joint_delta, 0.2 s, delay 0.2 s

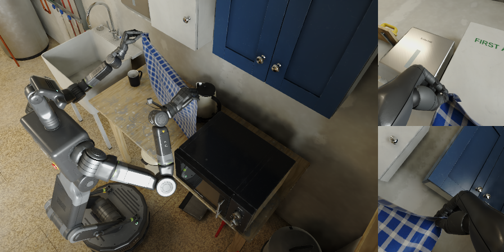R joints 46 45 -11 125 17 -70 38, 538 -306 1320, 82 -4 -57, 56 -8 82, 0, tips 14 45 124, 22 53 127, 2 52 126, -13 47 122, -28 49 110. L joints 48 28 -25 86 125 18 -33, 686 243 1318, 84 -53 13, -32 -68 -66, 0, tips 17 -40 125, 22 -52 126, 4 -45 124, -13 -47 122, -27 -49 109. Torso joints 379. Camera -132 -910 2261, 44 42 -80, 68 -73 0

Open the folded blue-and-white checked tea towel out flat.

R561474470394507549463500t506536479i496475489m503488494l501501500 L562406548369372435551500t503462479i497525488m501507496r500499500
